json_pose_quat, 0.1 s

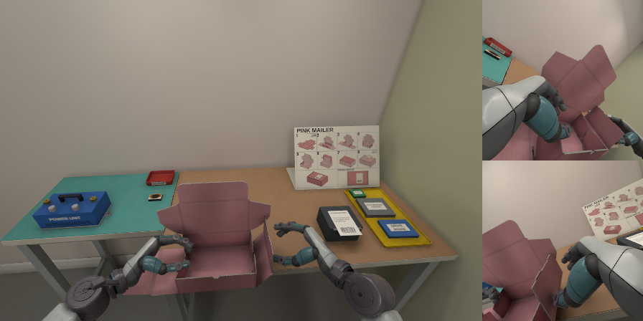R 633 -33 108, 15 86 -48, 97 -5 22, 70, tips 20 19 153, 29 115 157, 6 104 154. L 566 245 89, 23 -95 -21, -97 -20 -14, 32, tips 23 -32 153, 30 -84 154, 6 -83 154. Base. Head 9 32. Camera 192 14 685, 83 14 -53, 16 -99 0
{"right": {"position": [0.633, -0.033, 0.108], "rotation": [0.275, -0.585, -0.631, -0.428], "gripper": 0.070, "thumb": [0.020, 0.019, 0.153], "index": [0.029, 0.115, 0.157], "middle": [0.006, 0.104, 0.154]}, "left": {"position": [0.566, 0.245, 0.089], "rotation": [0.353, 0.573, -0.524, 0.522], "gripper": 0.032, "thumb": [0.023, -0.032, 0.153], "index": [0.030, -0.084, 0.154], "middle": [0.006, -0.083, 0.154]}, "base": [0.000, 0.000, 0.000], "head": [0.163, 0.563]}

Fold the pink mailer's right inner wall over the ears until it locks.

{"right": {"position": [0.633, -0.032, 0.108], "rotation": [0.276, -0.586, -0.630, -0.429], "gripper": 0.060, "thumb": [0.022, 0.024, 0.153], "index": [0.029, 0.109, 0.156], "middle": [0.006, 0.102, 0.155]}, "left": {"position": [0.567, 0.245, 0.083], "rotation": [0.354, 0.572, -0.525, 0.521], "gripper": 0.028, "thumb": [0.021, -0.033, 0.153], "index": [0.030, -0.081, 0.154], "middle": [0.006, -0.082, 0.154]}}
